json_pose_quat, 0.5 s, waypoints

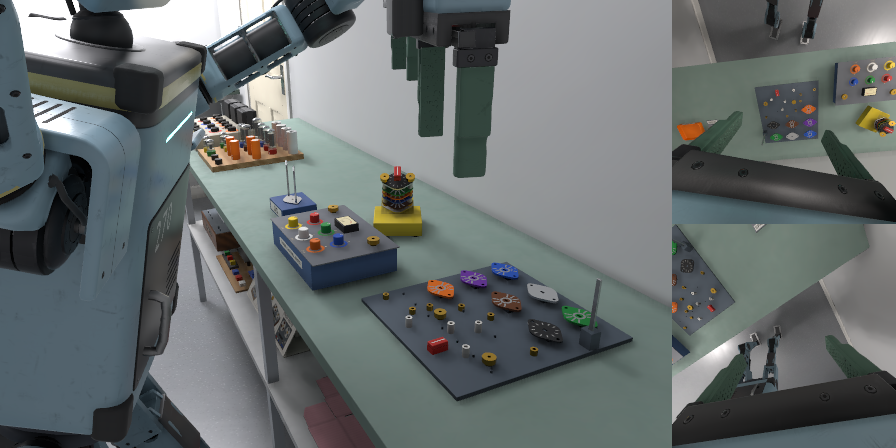R 398 -314 441, 0 0 -100, 0 -100 0, 110. L 430 48 454, 0 0 -100, 0 100 0, 110. Base. Camera 289 -739 547, 4 93 -37, 100 -6 -4
{"right": {"position": [0.398, -0.314, 0.441], "rotation": [0.001, -1.000, 0.000, 0.000], "gripper": 0.110}, "left": {"position": [0.430, 0.048, 0.454], "rotation": [0.001, -0.001, 1.000, 0.000], "gripper": 0.110}, "base": [0.000, 0.000, 0.000]}

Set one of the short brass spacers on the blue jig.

{"right": {"position": [0.397, -0.312, 0.441], "rotation": [0.000, -1.000, 0.000, 0.000]}, "left": {"position": [0.430, 0.049, 0.455], "rotation": [0.001, -0.001, 1.000, -0.001]}, "base": [0.012, -0.055, -0.057]}
